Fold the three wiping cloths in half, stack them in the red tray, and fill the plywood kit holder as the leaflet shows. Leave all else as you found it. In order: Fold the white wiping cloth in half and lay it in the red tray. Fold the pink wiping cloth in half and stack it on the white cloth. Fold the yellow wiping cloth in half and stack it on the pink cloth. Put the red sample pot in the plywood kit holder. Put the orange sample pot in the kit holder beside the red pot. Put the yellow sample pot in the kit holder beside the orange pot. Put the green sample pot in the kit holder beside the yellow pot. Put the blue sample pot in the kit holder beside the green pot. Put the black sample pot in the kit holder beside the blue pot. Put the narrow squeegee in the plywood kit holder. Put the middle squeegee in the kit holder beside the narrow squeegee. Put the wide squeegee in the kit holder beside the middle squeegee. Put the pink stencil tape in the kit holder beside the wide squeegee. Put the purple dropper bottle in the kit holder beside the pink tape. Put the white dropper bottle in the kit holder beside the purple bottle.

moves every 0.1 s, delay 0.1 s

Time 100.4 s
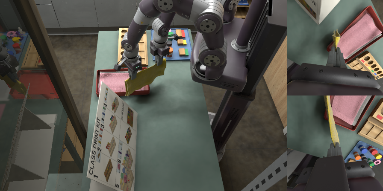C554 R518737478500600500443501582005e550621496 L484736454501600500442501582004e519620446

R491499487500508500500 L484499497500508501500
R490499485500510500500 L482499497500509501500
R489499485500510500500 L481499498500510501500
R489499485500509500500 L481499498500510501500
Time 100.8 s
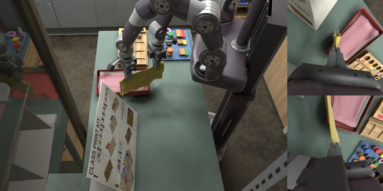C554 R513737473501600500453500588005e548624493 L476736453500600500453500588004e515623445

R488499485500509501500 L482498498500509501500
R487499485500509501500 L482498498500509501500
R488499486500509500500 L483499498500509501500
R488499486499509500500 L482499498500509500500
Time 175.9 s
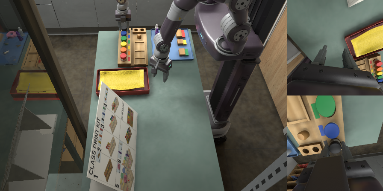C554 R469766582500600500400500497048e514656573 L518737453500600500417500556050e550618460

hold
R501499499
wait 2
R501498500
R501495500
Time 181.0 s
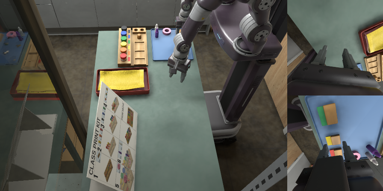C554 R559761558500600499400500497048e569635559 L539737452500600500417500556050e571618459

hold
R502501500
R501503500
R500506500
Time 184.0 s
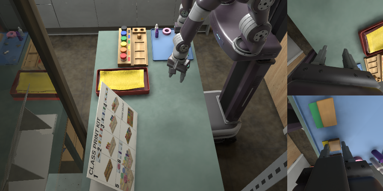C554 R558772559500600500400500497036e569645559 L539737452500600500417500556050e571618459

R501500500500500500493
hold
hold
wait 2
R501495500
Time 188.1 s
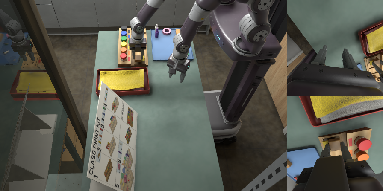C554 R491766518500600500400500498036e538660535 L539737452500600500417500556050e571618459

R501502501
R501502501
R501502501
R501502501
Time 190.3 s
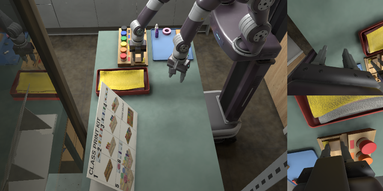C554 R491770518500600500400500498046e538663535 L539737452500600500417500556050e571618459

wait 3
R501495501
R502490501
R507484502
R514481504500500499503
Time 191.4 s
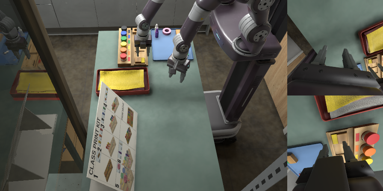C554 R502762521500600500400500498048e543648536 L539737452500600500417500556050e571618459

R540497512
R540498512
R540499512
R540499512
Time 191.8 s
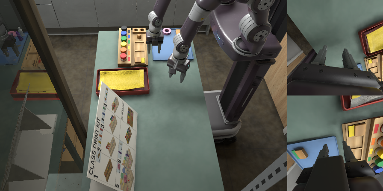C554 R519761525500600500400500498048e549640537 L539737452500600500417500556050e571618459

R539499512
R540500512
R540502512
R539503511
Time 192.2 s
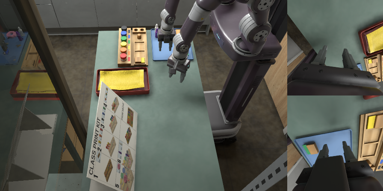C554 R535761530500600500400500498048e554636537 L539737452500600500417500556050e571618459

R538505512501499500500
R537507511e504502495
R534508510500500500500e500506493 Le499499500
R530509508
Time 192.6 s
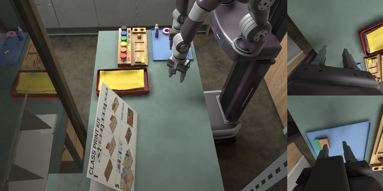C554 R551763534500600500400500497048e556636535 L539737452500600500417500556050e570618459

R521508506
R512505504
R506502502
hold
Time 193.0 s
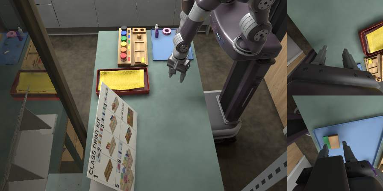C554 R559766536500600500400500497048e556639534 L539737452500600500417500556050e570618459

R501500501
hold
hold
R501500500
R501502500
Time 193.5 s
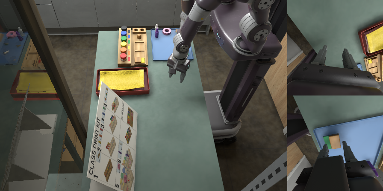C554 R559766536500600500400500497048e556639534 L539737452500600500417500556050e570618459

R500506500
R500509501
R500510501
R501509501
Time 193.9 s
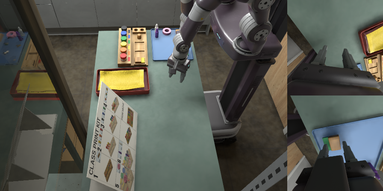C554 R559770536500600500400500497048e555643533 L539737452500600500417500556050e570618459

R501506500
R501504500
hold
hold
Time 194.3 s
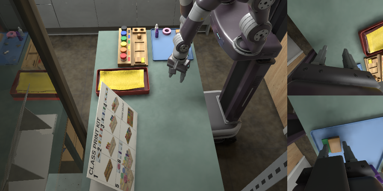C554 R559772536500600500400500497048e554645533 L539737452500600500417500556050e570618459

hold
R501499501500500500493
hold
R501499500500500500493
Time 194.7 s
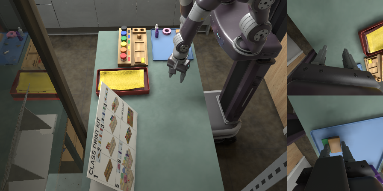C554 R559772536500600500400500497041e554645533 L539737452500600500417500556050e570618459

hold
R500499500500500500493
hold
hold
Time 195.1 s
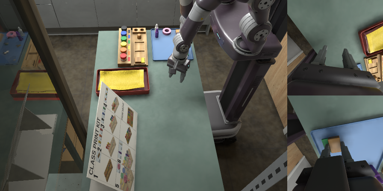C554 R559772536501600500400501497036e554645533 L539737452500600500417500556050e570618459

R501500501
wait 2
R501496500 Le505504501
R501491500
R500483501
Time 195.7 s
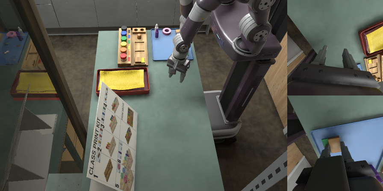C554 R559771536500600500400500497036e555643534 L539737452500600500417500556050e572619459

R495477501
R484478499
R473482498
R467488498e488490507 Le501500500
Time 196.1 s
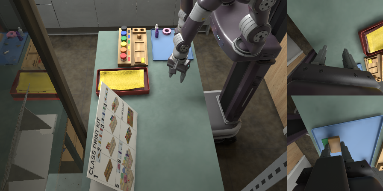C554 R552762536501600500400500497036e556635537 L539737452500600500417500556050e572619459

R466493498
R468496498
R471497498
R471497498
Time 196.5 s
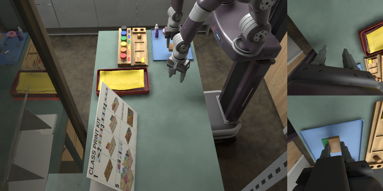C554 R538760535501600500400501497036e551634539 L539737452500600500417500556050e572619460

R468498498
R465498497
R465498498
R465499498
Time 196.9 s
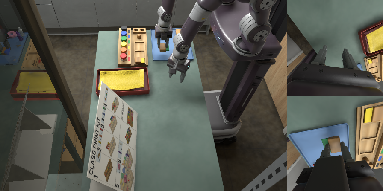C554 R524760534501600500400501497036e547637541 L539737452500600500417500556050e572619460

R465500498
R465500498
R464501497
R465502497
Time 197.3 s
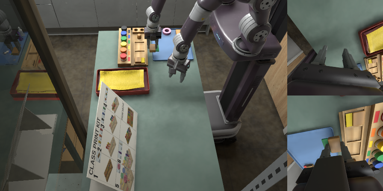C554 R509760533501600500400501497036e542642542 L539737452500600500417500556050e572619460

R465503498499500501500
R467505498
R472508498
R479509498
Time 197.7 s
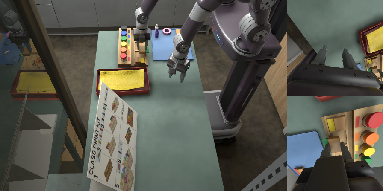C554 R494763533501600500400501497036e537651543 L539737452500600500417500556050e572619460

R487507499
R494504500
hold
hold
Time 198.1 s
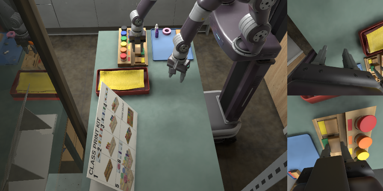C554 R491765532500600500400500497036e536656543 L539737452500600500417500556050e572619460

R501499500
hold
R501500500
R501501501
R501502501
R501502501
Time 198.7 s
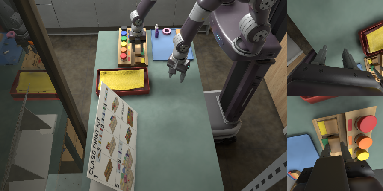C554 R491766532500600500400500497036e535656543 L539737452500600500417500556050e572619460

R501502500
R501502500
R501502500
R501503501
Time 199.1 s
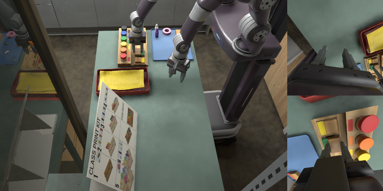C554 R491767532500600500400500497036e535657543 L539737452500600500417500556050e572619460

R501503501
R501502500
R501502500
R501502500
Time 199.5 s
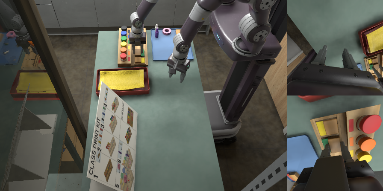C554 R491769532500600500400500497036e535659543 L539737452500600500417500556050e572619460

R501502501
R501502501
R501502501
R501502500
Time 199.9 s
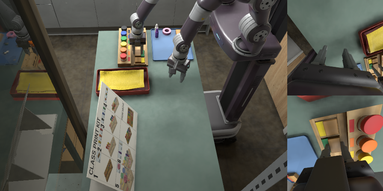C554 R491770533500600500400500497036e535660543 L539737452500600500417500556050e572619460

R501499500
hold
hold
hold
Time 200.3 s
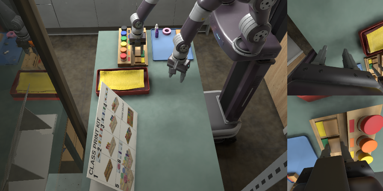C554 R491770532500600500400500497036e535660543 L539737452500600500417500556050e572619460

hold
hold
R501499501500500500510
R501499500500500500509
hold
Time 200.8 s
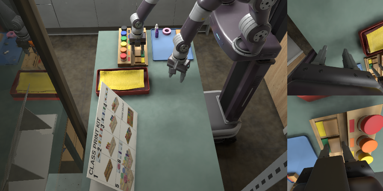C554 R491770532500600500400500497046e535660543 L539737452500600500417500556050e572619460

hold
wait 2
R501495501
R501489502
R505482504
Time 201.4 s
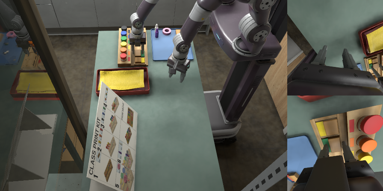C554 R491768533500600500400500497045e535658543 L539737452500600500417500556050e572619460

R511477507500500500503
R520478514
R529483521
R534490524
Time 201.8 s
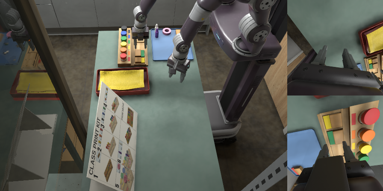C554 R498760538500600500400500497048e539646546 L539737452500600500417500556050e572619460

R535494525501500500500
R536497526
R536498526
R536499525
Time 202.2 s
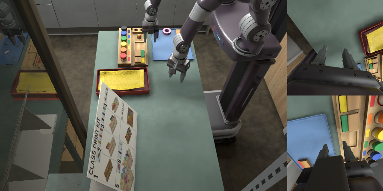C554 R513758548499600500400499497048e543638552 L539737452500600500417500556050e572619459

R536499525
R536499526
R535499526
R535501526
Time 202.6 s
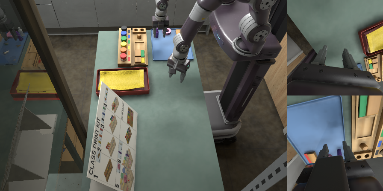C554 R528758558499600500400499497048e547633559 L539737452500600500417500556050e572619459

R536502525
R535504525
R534507525
R534510525
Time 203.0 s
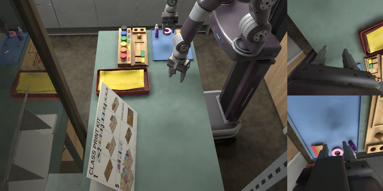C554 R543760568500600500400500497048e549633567 L539737452500600500417500556050e572619459

R533511524e500511525
R531511522501501500500e500512524
R527511518e501512521
R518508513e501510515
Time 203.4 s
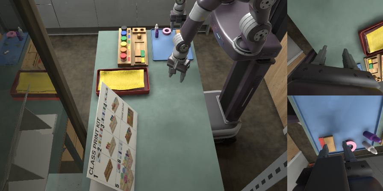C554 R555765577500600499400500498048e550638578 L539737452500600500417500556050e572619459

R511505508
R506502503
hold
hold
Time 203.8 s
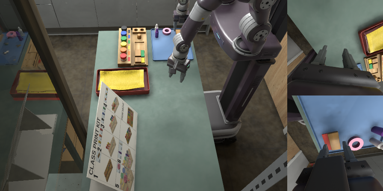C554 R558766579500600500400500498048e550639581 L539737452500600500417500556050e572619459

hold
R501501500
R501503499
R501506499
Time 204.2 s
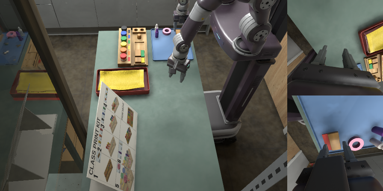C554 R558767579500600500400500498048e550640581 L539737452500600500417500556050e572619459

R501508498
R500509499
R501509499
R501506500
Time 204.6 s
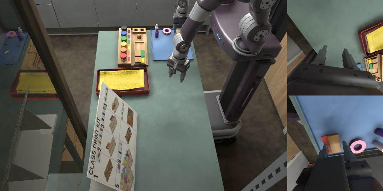C554 R558771578500600500400500498048e548644581 L539737452500600500417500556050e572619459

R501504500
hold
hold
hold
